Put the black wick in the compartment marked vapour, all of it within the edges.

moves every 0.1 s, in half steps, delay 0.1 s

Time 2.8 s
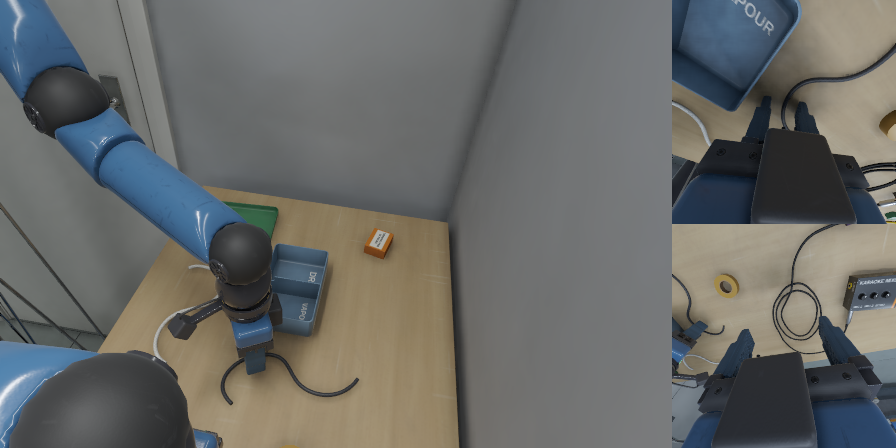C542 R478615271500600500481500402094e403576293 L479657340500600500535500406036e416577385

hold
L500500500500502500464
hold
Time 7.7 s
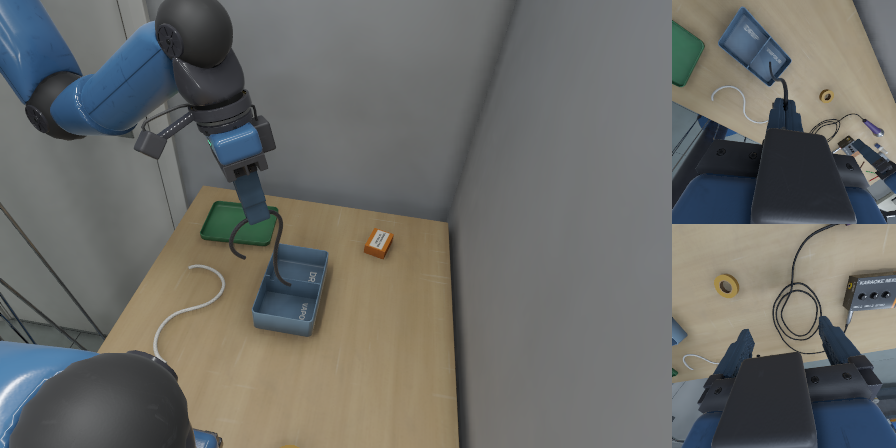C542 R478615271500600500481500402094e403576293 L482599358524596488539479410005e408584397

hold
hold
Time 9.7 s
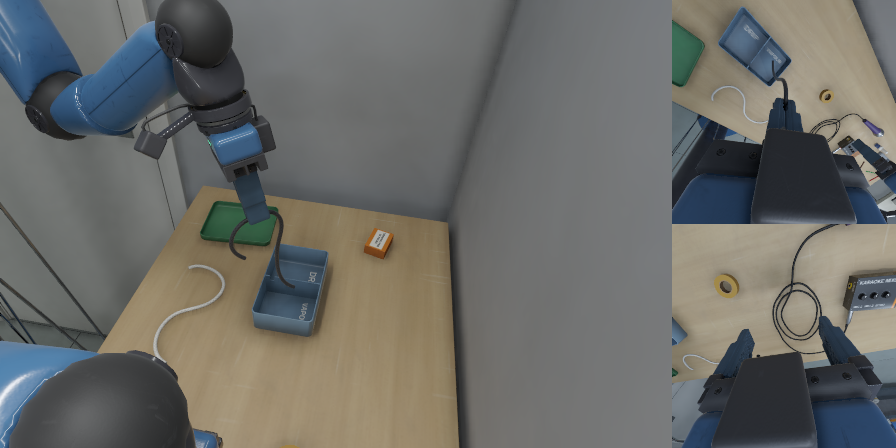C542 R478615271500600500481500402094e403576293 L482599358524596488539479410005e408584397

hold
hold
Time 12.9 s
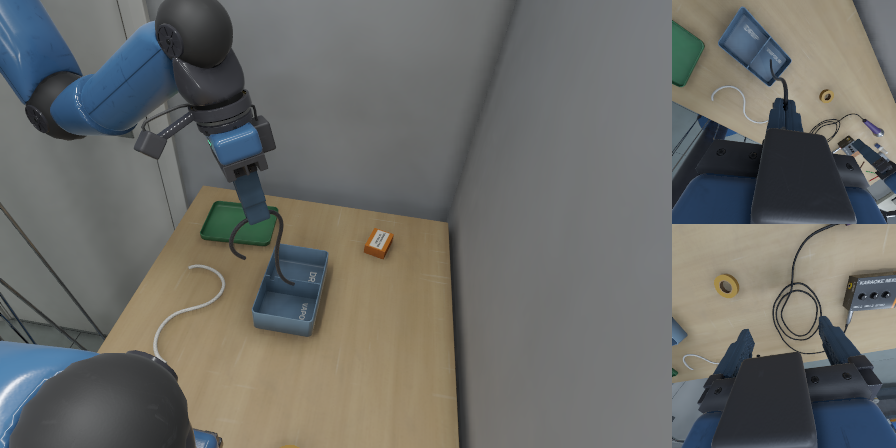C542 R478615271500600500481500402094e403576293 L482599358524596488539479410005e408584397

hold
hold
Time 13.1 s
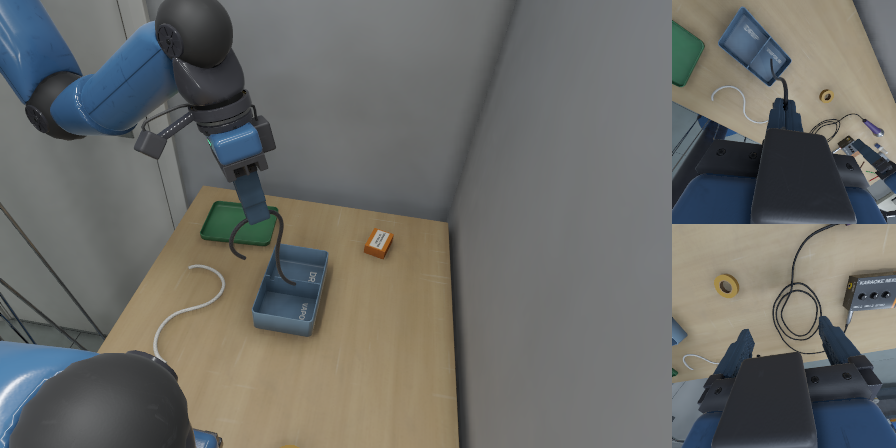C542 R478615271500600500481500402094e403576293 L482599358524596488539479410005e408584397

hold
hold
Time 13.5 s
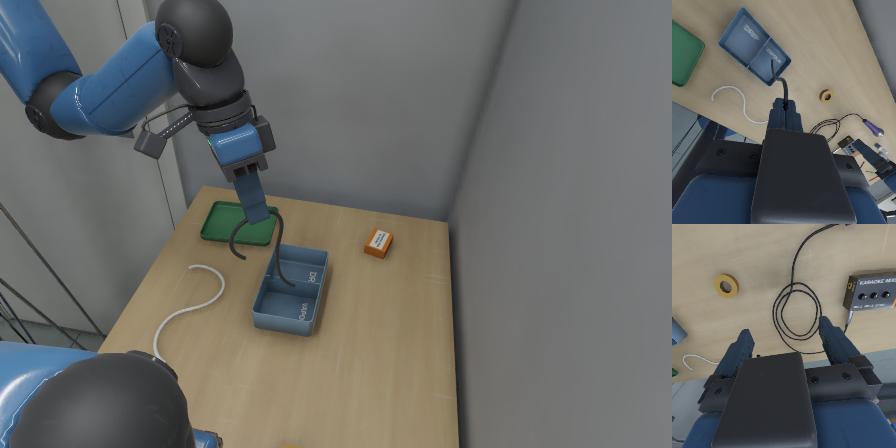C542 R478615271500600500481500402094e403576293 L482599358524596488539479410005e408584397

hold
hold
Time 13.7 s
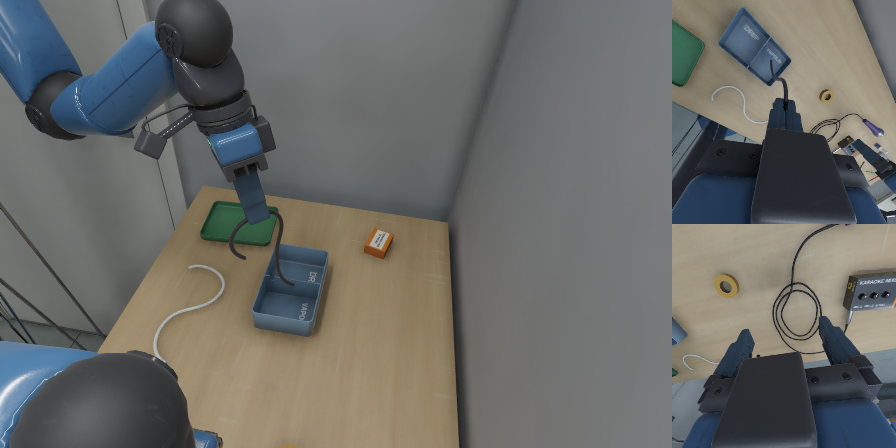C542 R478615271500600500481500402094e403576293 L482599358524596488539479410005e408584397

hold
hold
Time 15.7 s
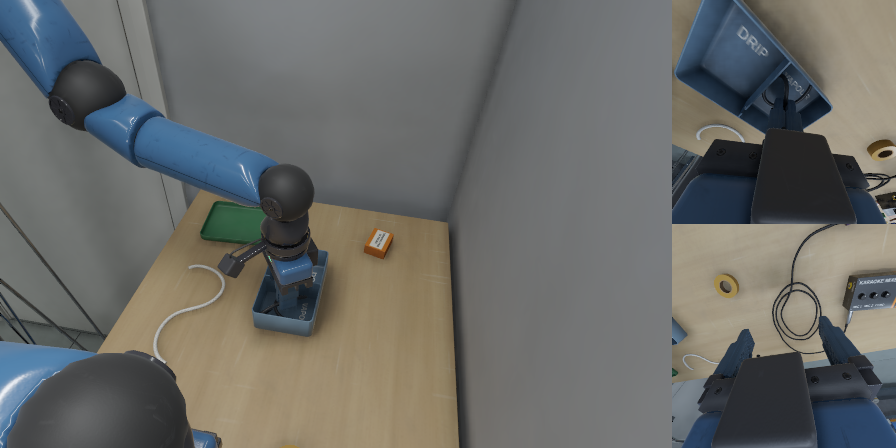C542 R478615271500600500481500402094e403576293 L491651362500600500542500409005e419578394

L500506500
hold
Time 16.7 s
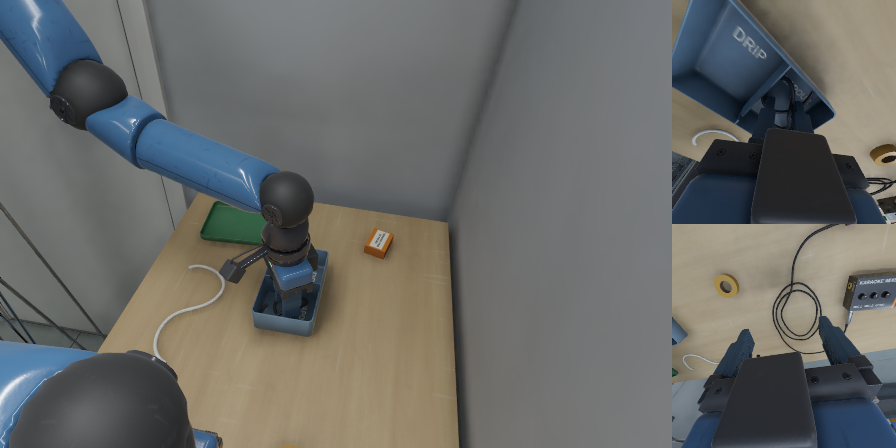C542 R478615271500600500481500402094e403576293 L491653362500600500542500409026e419578394

L498494500
L498472500
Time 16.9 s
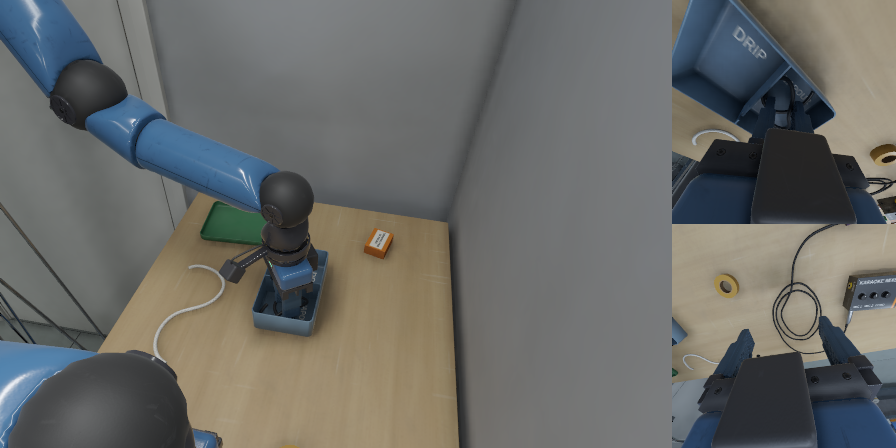C542 R478615271500600500481500402094e403576293 L491653362500600500542500409026e419578394

L500446500
L500418500
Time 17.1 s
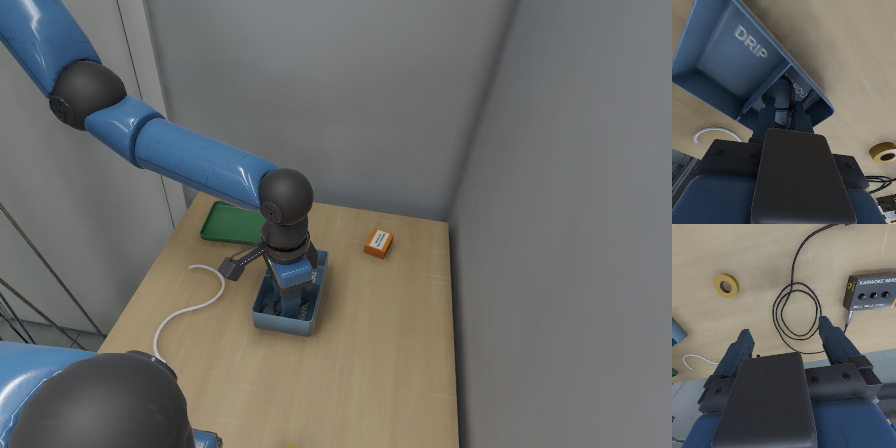C542 R478615271500600500481500402094e403576293 L491650362500600500542500409026e419578394

L500402500
L500402500
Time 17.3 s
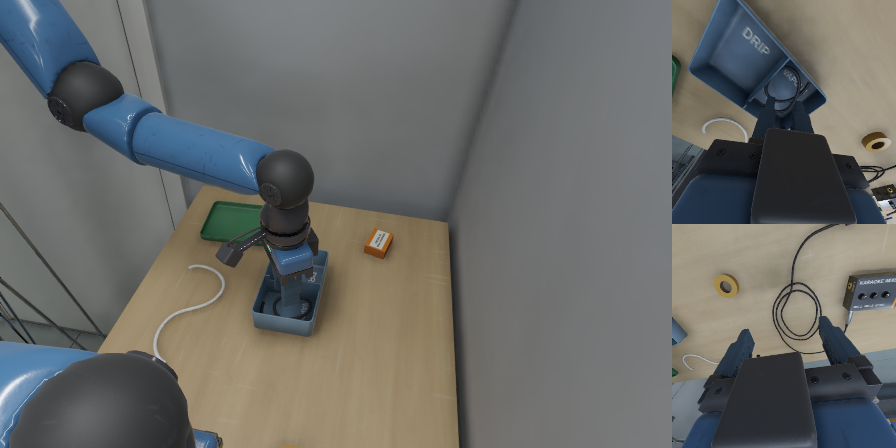C542 R478615271500600500481500402094e403576293 L491645362500600500542500409026e418579395

L500412500
L500446500
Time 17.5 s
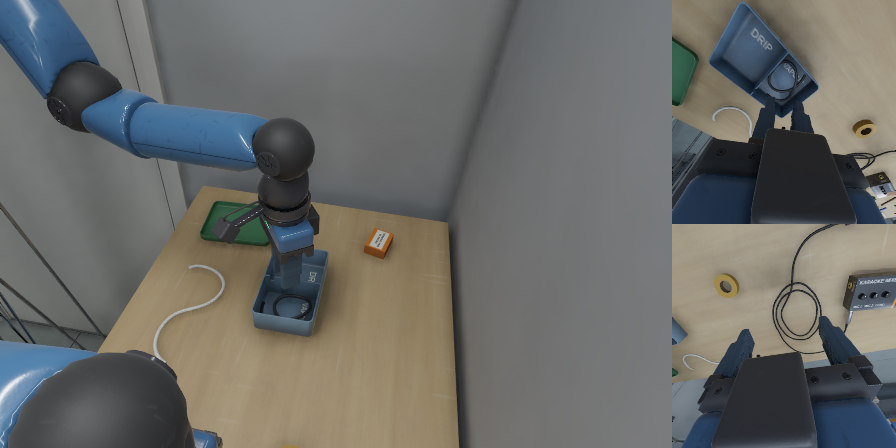C542 R478615271500600500481500402094e403576293 L491631362501600500542500409026e418579395

hold
hold
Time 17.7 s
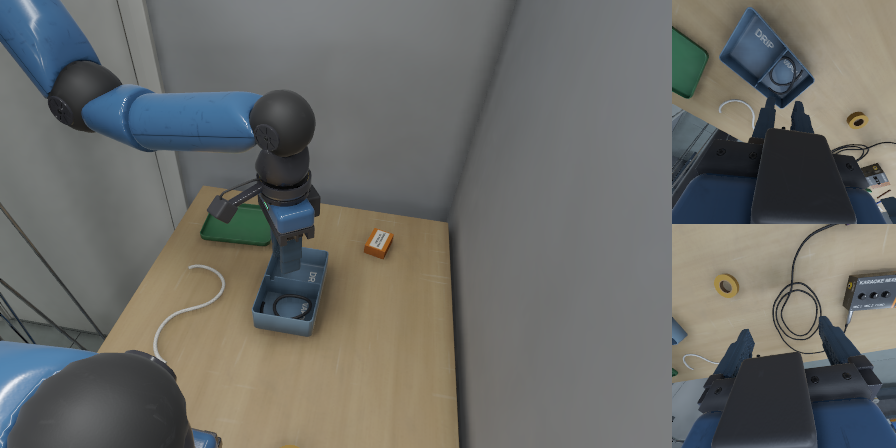C542 R478615271500600500481500402094e403576293 L491624362501600500542500409026e418579394

hold
hold
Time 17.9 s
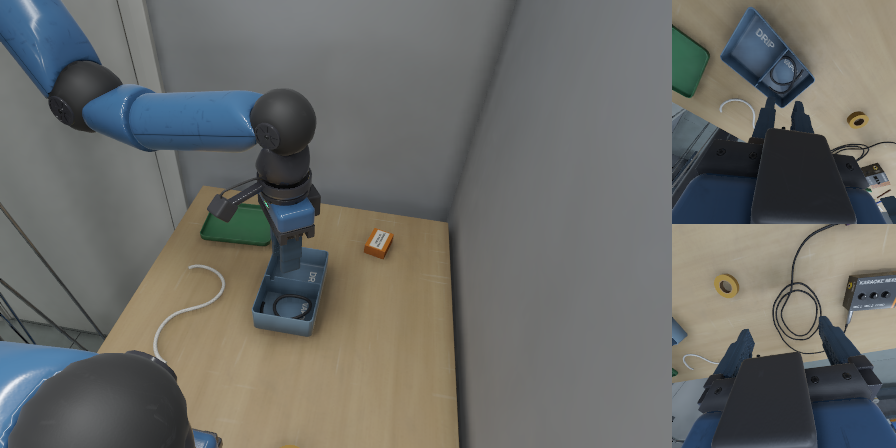C542 R478615271500600500481500402094e403576293 L491624362500600500542500409026e419578394

hold
hold
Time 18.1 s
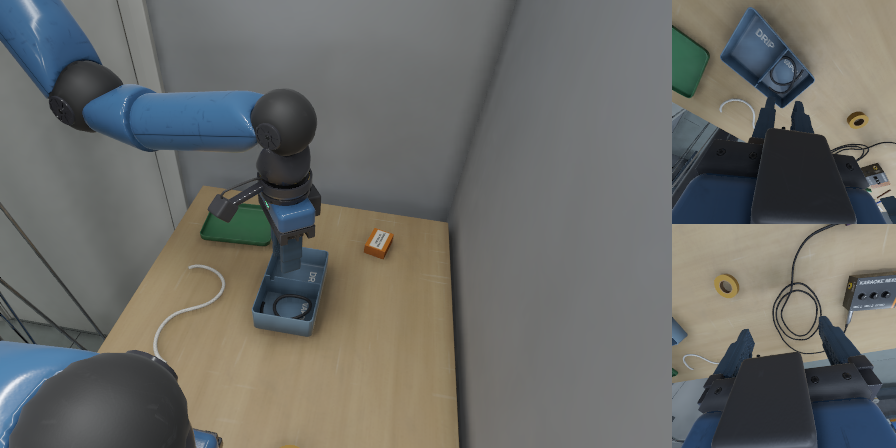C542 R478615271500600500481500402094e403576293 L491624362500600500542500409026e419578394

hold
hold
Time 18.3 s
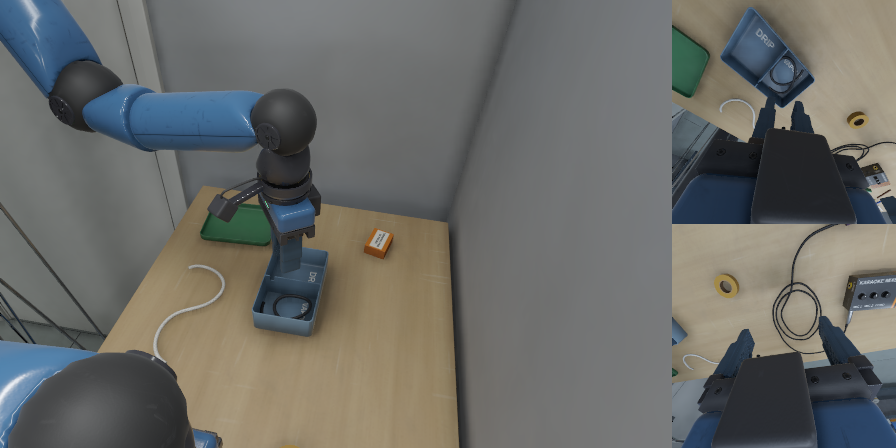C542 R478615271500600500481500402094e403576293 L491624362500600500542500409026e419578394

hold
hold
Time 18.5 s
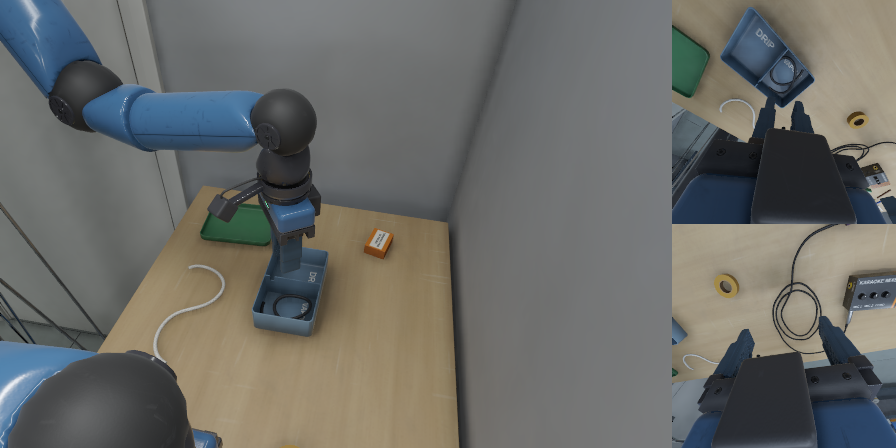C542 R478615271500600500481500402094e403576293 L491624362500600500542500409026e419578394

hold
hold
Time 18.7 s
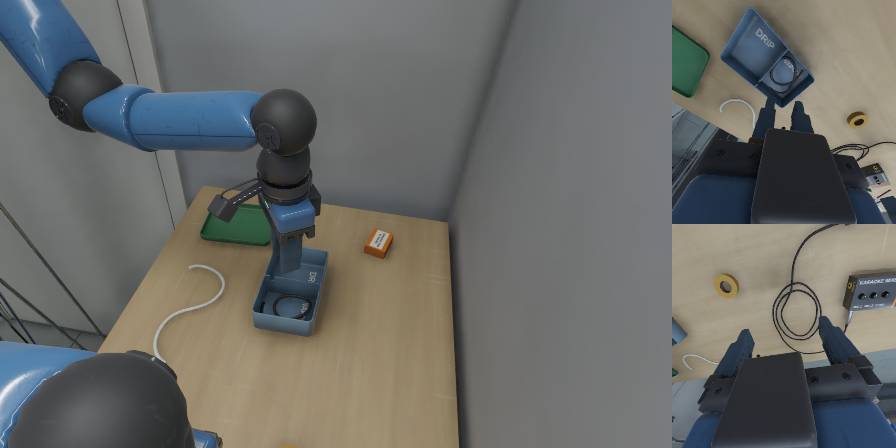C542 R478615271500600500481500402094e403576293 L491624362500600500542500409026e419578394

done
